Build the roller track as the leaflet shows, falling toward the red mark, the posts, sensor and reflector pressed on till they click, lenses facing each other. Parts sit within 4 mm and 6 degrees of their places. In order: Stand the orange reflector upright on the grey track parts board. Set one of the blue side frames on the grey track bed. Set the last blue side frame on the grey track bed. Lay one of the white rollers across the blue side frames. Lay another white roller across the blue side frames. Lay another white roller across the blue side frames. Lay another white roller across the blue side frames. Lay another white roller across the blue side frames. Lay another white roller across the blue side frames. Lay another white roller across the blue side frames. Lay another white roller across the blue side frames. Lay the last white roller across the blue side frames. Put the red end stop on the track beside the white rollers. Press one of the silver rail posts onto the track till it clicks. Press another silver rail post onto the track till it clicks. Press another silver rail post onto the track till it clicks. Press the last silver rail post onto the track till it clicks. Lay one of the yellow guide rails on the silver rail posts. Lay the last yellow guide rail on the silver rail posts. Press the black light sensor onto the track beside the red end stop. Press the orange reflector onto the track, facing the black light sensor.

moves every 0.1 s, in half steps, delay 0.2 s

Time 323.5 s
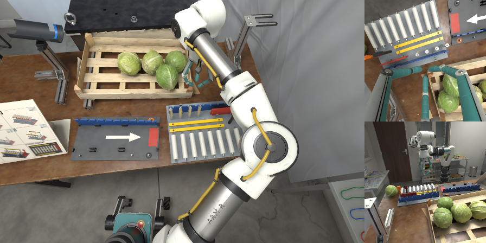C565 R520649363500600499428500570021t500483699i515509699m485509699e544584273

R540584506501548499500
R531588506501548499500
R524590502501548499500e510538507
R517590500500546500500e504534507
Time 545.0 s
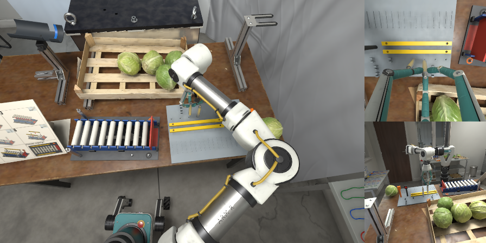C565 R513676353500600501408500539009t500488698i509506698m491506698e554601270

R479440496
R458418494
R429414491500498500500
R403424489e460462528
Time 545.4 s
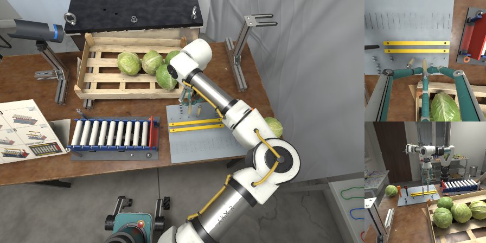C565 R512670353500600501408500539009t500488698i509506698m491506698e553599270

R383442489499496501500e453466532
R373460487e449472536
R369476486500496503500e447482540
R366486486e443480539
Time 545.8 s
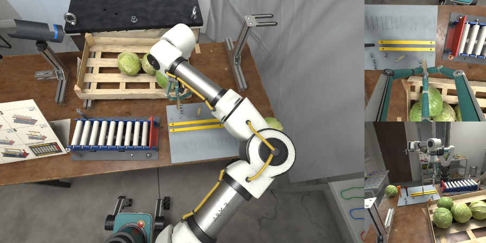C565 R495658352500600501407499537009t500488698i509506698m491506698e547593274

R364496484500496503500
R364506487
R367518487500498503500
R371532486500498503500m530481483e433506543
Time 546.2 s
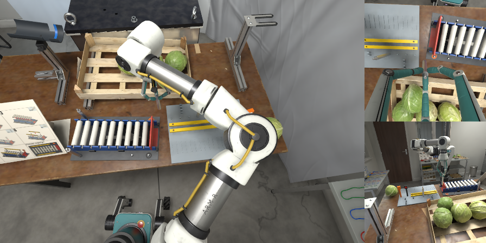C565 R473656350499600501406499535009t500488698i509506698m491506698e537589281

R384550487
R401568488501496501500
R424576491
R449576494
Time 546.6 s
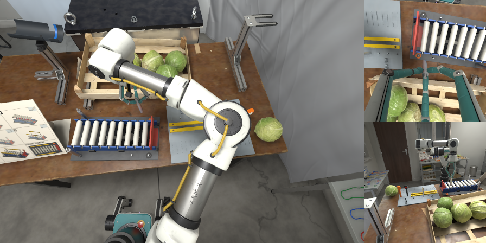C565 R452663348498600500406498534009t500488698i509506698m491505698e525589288

R470568495500498503500e487534515
R484560496
R493542496
R497524497
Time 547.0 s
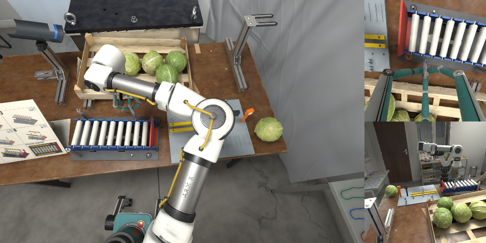C565 R443676347497600500406497533009t500488698i509506698m491505698e520595293

hold
hold
hold
R496500499
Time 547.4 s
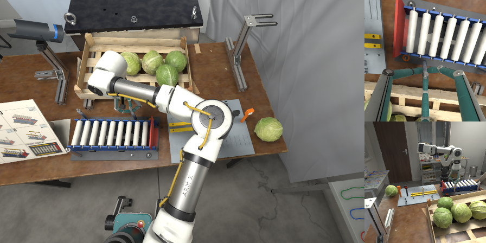C565 R443680347497600500405497532009t500488698i509506698m491505698e520598294

R494504500503500500500
R494508500
R497510500i471480483
R499510499
hold
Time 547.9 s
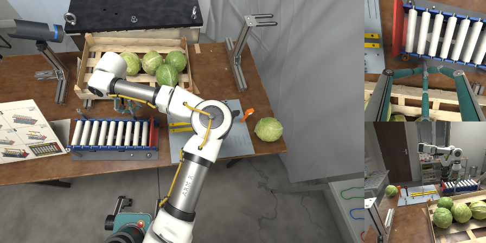C565 R442682348497600502405496532009t500488698i509506698m491505698e520598294

R497504497
R497504497
R499510499
R499514499
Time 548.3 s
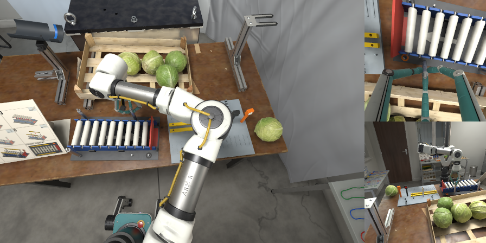C565 R442683348497600502405496532009t500488698i510505698m491505698e520599294

R499516499
R497516497
R497516497
R497514497
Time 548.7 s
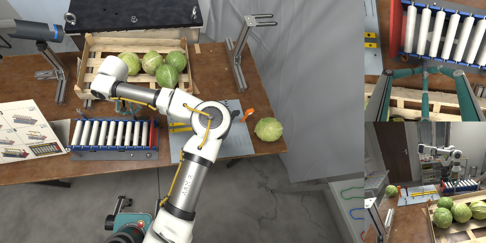C565 R442686348497600502405496532009t500488698i510505698m491505698e520601294

R500514497
hold
hold
R499502499
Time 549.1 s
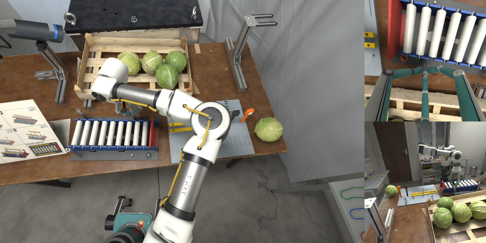C565 R442687348496600502405496532009t500487698i510505698m491505698e520601294

R500492497
hold
R500492497
hold
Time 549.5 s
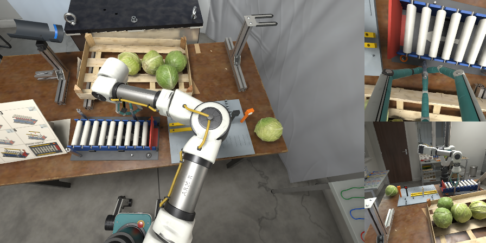C565 R442687348497600502405496532009t500487698i510505698m491505698e520601294

hold
Rt500511496i485490493m515490493
Rt500500499i499500500m500500501
Rt500499500i501500500m499500500
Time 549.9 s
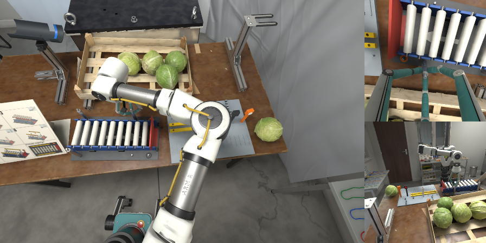C565 R442687348497600501405496532009t500487698i510505698m491505698e520601294

Rt500499500i501500500m499500500
Rt500498500i501500499m499500499
hold
R497488497t500499500e497492500
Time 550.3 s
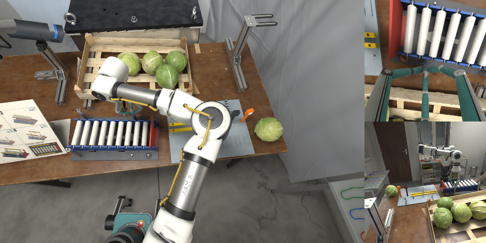C565 R442686348497600502405496532015t500485698i512507699m489506699e520601294

R497470497t500502500e496482499
R504446499t500501500i501500500m499501500
R517426500
R544424502499500499500t500497501i503502501m496502501
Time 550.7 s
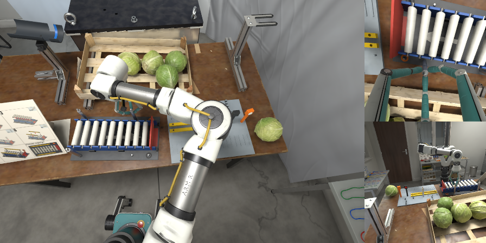C565 R443682348497600502405496532015t500486697i513507698m488507698e520598294

R578440505499502499500t500496501i503503501m496502501
R607460507t500496501i503503501m496502501e563488464
R623476509499504499500t500497501
R627484507
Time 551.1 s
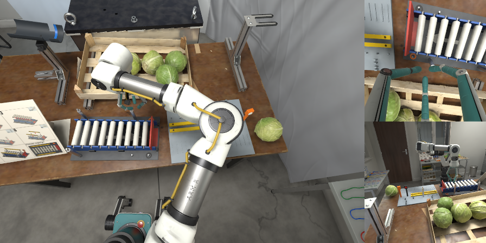C565 R451672348497600501406497533023t500482698i516509699m485509699e524595291

R629492506500504497500i501500500m499501500
R630496507499504496500e563512458
R630496507e558508457
R629496509
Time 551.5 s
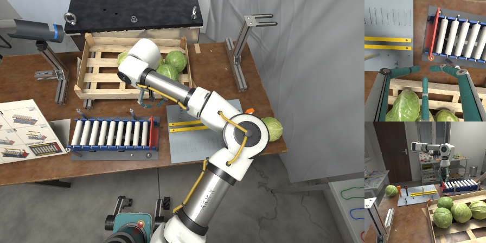C565 R474670350497600501406497535027t500480699i517510699m483510699e537595283

R629498509500502497500
R629498509500504497500
R627502507500504497500e541512462
R624506507500504497500
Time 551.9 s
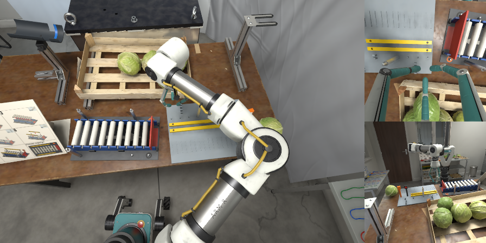C565 R496670352499600501407498536027t500480699i517510699m482510699e547597275

R619510507
R600514505500502497500
R574520504
R544520502
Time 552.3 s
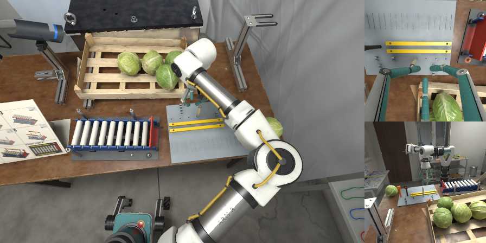C565 R517672354499600500408499538027t500480699i517510699m482510699e554599269

R520512500499502499500
hold
hold
hold
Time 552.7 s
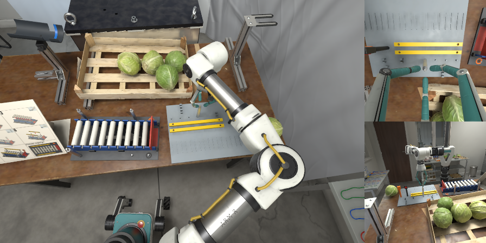C565 R526675354500600500408500539027t500480699i517510699m482510699e556602267

R497502500501500499500
R494512503
R494530503
R496544501
R497550497e501516501
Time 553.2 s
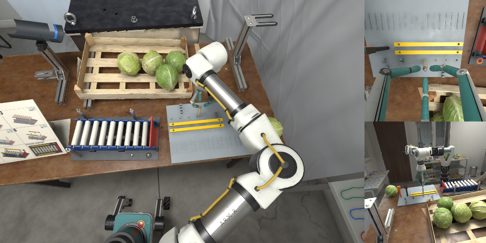C565 R526676355500600500408500539027t500480699i517510699m482510699e556602267

R499546496
R497530497
hold
hold
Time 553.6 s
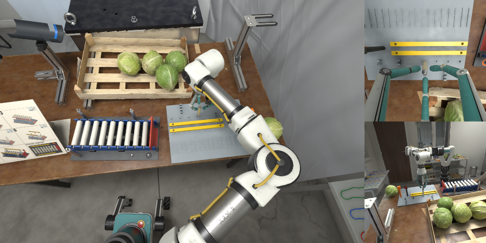C565 R525684355500600500408500539027t500480699i517510699m482510699e556605268

Rt500502500i498499500m502499500
Rt500504500i496498500m504498500
Rt500504500m504498500
Rt500500501i500501500m500499500
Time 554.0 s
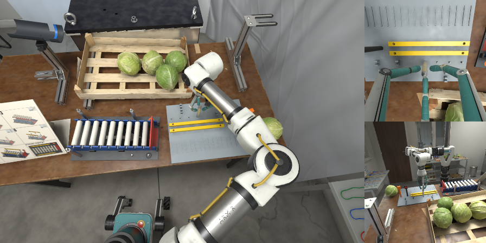C565 R525686355500600500408500539026t500480699i517510699m483510699e556605268

Rt500507498i492495497m508495497
Rt500502500i499499500m502499500
Rt500507498i493496498m508496498
Rt500513496i484491494m516491494
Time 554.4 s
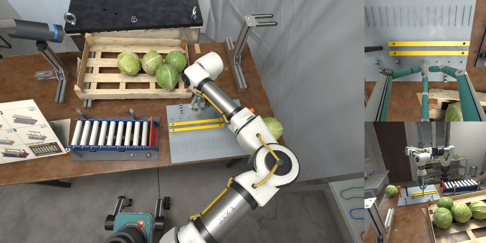C565 R525686355500600500408500539017t500485699i513508698m487507699e556605268

Rt500520492i475486488m525486488
Rt500521491i474485487m526485487
Rt500521491i472484486m527484486
Rt500522491i471482485m529483485
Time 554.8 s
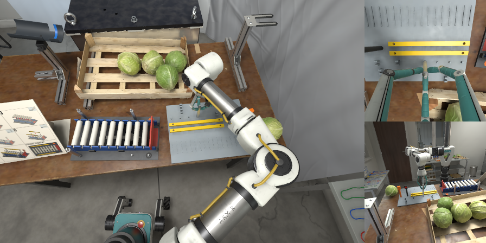C565 R525686355500600500408500539010t500488698i510506698m490506698e556605268

Ri470482484m530482484
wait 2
R499476499
R499456499
R499440499
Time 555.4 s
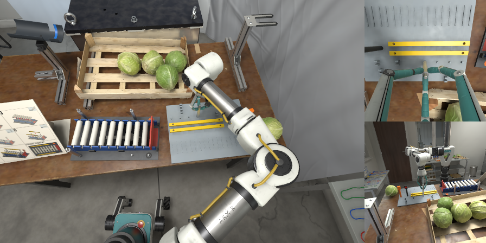C565 R525686355500600500408500539009t500489698i510507698m490506698e556605268

R499442496
R497458497
hold
hold
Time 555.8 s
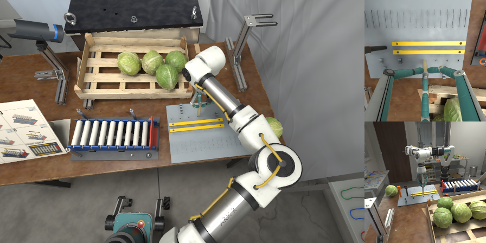C565 R525678355500600500408500539009t500489698i510507698m490506698e556603267

hold
R496472496
R489448491500498500500t500521491m531483484
R469422480e497468494
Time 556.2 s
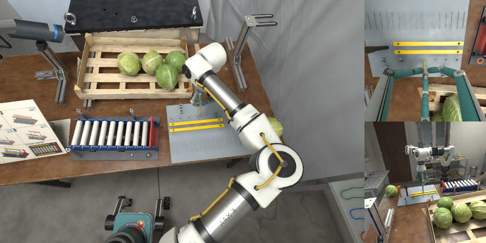C565 R525676355500600500408500539009t500489698i510507698m490506698e556602267

R445410464e496462490
R421416445500498500500e499462487
R403432432501498501500e502470487
R392456424e502480490
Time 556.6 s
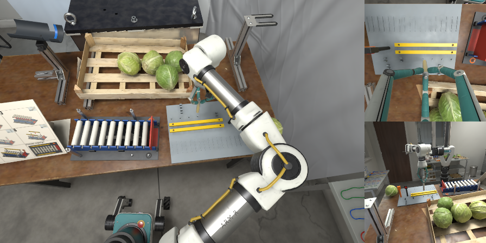C565 R521666352500600500408500538009t500489698i510507698m491506698e556598266

R385470419500498503500e499480493
R381484418
R381492418499496501500
R381496418
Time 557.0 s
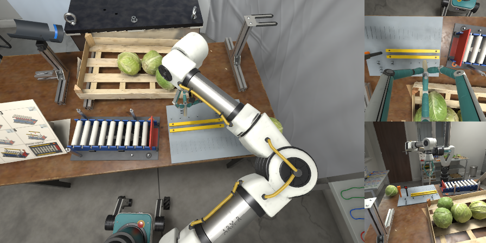C565 R504657341500600501407499537009t500489698i510507698m491506698e556593264

R381496418499498501500
R381498418499498504500e473480521
R381500418e470474521
R382506417
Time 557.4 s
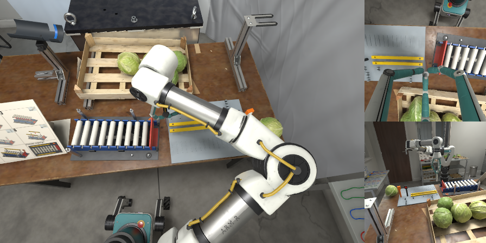C565 R481656325500600501407499536009t500489698i510507698m491506698e552589267

R384512418500498503500
R386528421500496503500t500520492i469481483m531484483
R393546425
R410562437e456504540
